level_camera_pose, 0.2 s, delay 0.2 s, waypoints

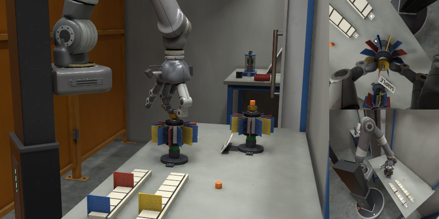R 31 283 1326, 0 100 0, -48 0 88, 28, tips 0 -29 158, 30 124 157, 0 23 160, -30 122 160. Base. Camera 1296, 0 20 98, 100 0 0
R508571581500600500452500588028t500500500i500500500m500500500r500500500 B500500500

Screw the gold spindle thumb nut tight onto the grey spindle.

R508571581500600500460500592010t500513494i500493506m500480489r500496503
